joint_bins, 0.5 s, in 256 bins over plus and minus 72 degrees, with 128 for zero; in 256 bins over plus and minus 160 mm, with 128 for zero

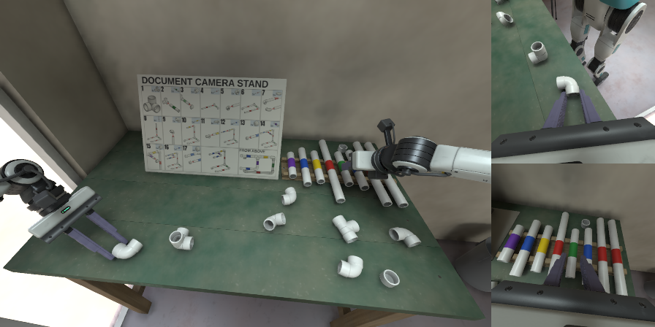R joints 88 77 -109 109 -137 49 69, 542 -445 77, 62 -17 -77, -26 -96 0, 36. L joints 83 55 -109 75 -53 77 -115, 422 287 20, -32 -47 -82, -83 55 0, 32. Torso joints 383. Base. Head -10 44. Camera 151 -14 536, 71 -12 -69, -17 -98 0

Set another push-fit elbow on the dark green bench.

128 128 128 128 127 128 128 71 136 131 129 137 128 132 137 0 130 128 128 128 128 128
